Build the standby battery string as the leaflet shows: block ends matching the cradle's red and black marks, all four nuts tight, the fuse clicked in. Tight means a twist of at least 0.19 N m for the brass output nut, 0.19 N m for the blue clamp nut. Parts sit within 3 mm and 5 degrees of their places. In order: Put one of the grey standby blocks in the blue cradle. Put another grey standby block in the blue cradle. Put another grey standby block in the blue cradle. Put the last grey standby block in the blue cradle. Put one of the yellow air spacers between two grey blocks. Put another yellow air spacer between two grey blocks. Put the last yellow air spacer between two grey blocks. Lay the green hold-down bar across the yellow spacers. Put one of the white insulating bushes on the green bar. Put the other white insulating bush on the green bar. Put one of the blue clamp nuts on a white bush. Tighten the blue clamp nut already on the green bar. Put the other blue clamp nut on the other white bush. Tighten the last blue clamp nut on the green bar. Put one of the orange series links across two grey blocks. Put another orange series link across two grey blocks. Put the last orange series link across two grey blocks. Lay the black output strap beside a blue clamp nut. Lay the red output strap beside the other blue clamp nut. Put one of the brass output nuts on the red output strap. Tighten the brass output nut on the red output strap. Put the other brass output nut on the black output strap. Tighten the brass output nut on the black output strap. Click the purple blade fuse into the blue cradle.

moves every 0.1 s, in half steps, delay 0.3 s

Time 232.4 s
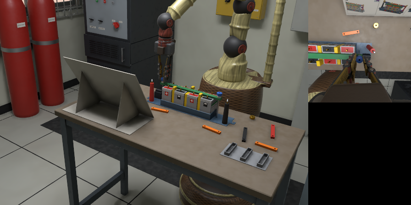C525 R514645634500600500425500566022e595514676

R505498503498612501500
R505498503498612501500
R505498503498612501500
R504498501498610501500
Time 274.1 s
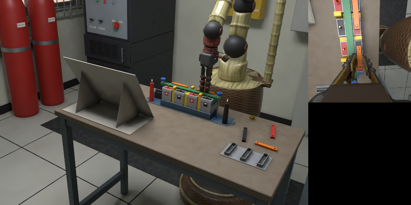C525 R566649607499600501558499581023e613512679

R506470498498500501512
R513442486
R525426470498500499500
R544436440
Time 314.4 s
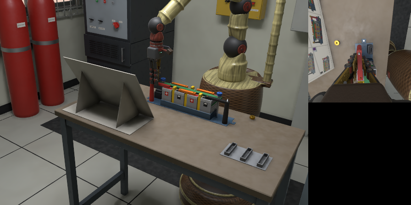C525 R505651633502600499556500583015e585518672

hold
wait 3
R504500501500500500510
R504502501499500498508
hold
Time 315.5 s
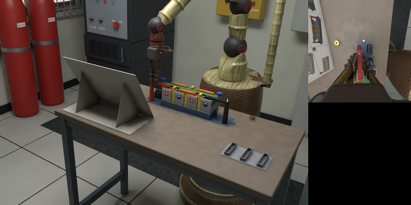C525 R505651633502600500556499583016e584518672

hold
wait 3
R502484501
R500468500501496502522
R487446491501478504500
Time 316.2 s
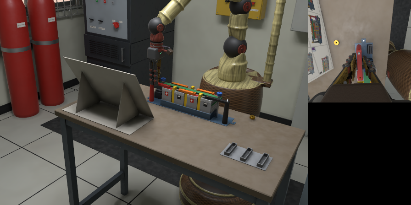C525 R506651633502600499556499583023e584518672

R473438485501454502500
R463456479500428500500
R460486476500410500500
R462506475500402500500
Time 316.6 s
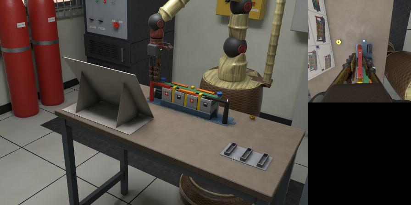C525 R503642632500600500546500589023e587516673

R465510478500400500500
R468514482500400500500
R468520480501400502500
R465532478501400502500
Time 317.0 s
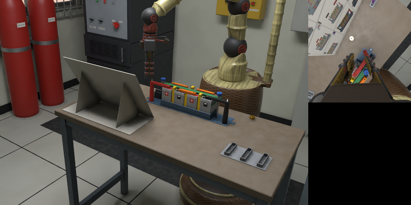C525 R494640626501600500481500598045e580519669

R460546476500404500500
R458572474500424500500
R463594477498448501500
R477594485499474502500
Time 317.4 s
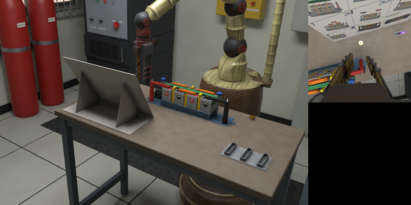C525 R486646622500600500419500558045e570524664

R490578494499492502500
R500552500
R503532503
R503512503
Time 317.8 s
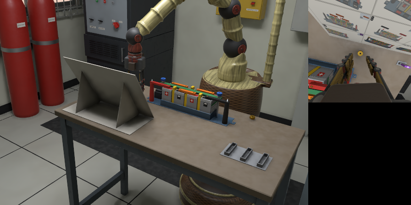C525 R479665617501600500404501528045e559534658

hold
hold
R504500501
hold
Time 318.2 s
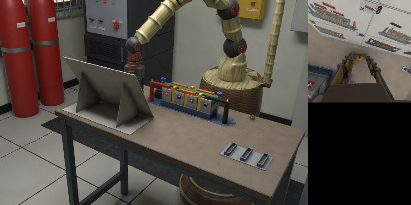C525 R479671617500600500404500528045e557536657

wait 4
R503498503
hold
R502498501
hold
R502498501
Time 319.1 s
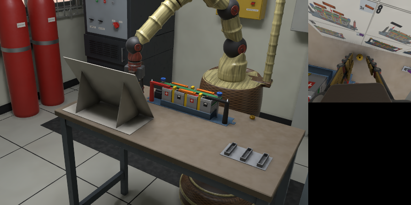C525 R479671617500600500404500529045e557536657

hold
R502502501
R502508501
R502512501
R502512501
R502510501
R502510501
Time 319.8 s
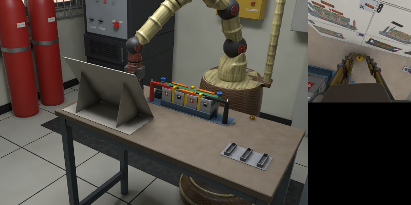C525 R479673617500600500404500529045e556537657

R502510501
R503510503
R502508501
R502506501
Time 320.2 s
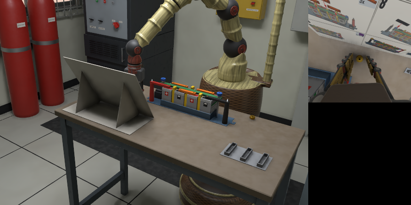C525 R479675617500600500404500529045e555538657

R502504501
R502504501
R502504501
R504500501
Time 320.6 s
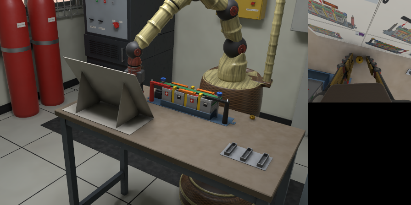C525 R479677617500600500404500529045e555539656

hold
R502500501
hold
hold
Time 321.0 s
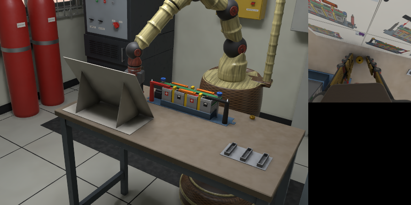C525 R479677617500600500404500529045e555539656

hold
R502498501501500502465
R502494501
R502492501
R502492501
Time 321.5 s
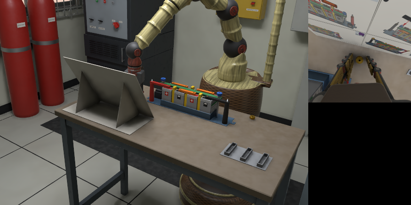C525 R479677617500600500404500529045e555539656

hold
hold
hold
hold
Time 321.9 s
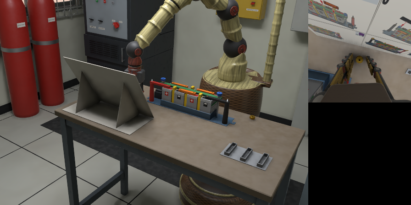C525 R479676617500600500404500529041e555538656

hold
hold
hold
hold
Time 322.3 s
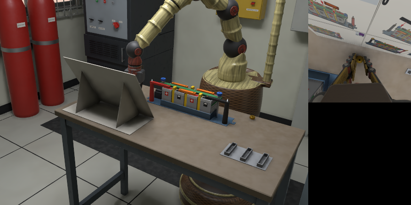C525 R479676617500600500404500529022e555538656

hold
R503484503
R503466503
R507434504500496500500
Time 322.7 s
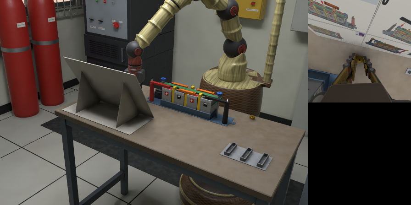C525 R479676617500600500404500529022e555538656

R513410509499486498500
R519392518499464498500
R528392528501440498500
R533410530502418499500
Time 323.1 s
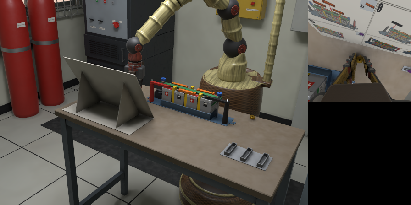C525 R479666618499600500403499526022e561532660

R535436528502404499500
R532456527501400498500
R530466525501400498500
R528472526501400498500
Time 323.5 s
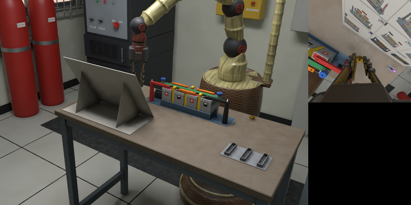C525 R485646623499600500403499477022e573522666

R530476527502400499500
R533478528502400499500
R535482530502404499500
R537490531499418498500
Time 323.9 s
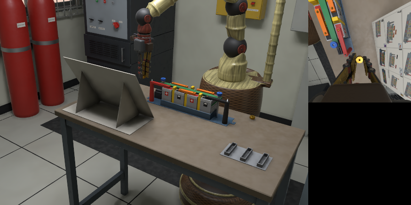C525 R491638628500600500446500416022e580518671

R537504531499438498500
R527520522500466500500
R514528513502488499500
R505528505
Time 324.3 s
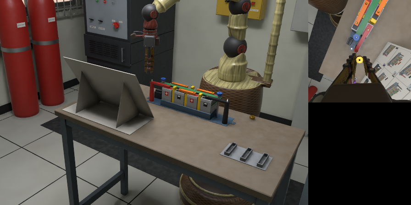C525 R498636634500600499508499400022e588515675

R502522501
R502512501
R505506503
hold
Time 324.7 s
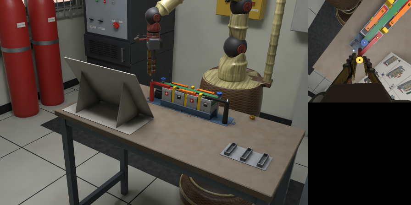C525 R500641636501600500518500402022e586516674

hold
hold
hold
hold
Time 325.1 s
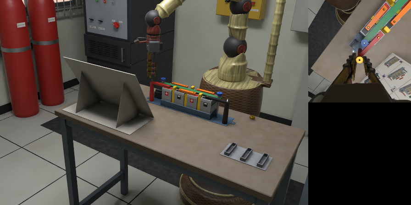C525 R500643637500600500518500402022e586517674

R502500501
R502504499
R504506499
R504506501
R502506501
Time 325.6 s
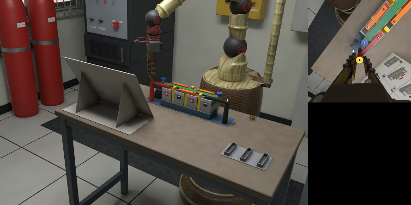C525 R500643636500600500518500402022e585517674

R502506501
R502506501
R502506501
R502506501
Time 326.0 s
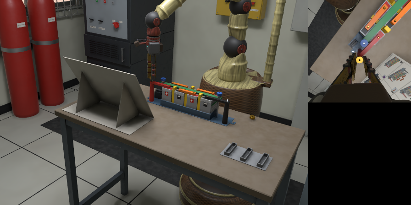C525 R500645636500600500518500402022e585517673

R502506501498500501500
R502506501
hold
hold
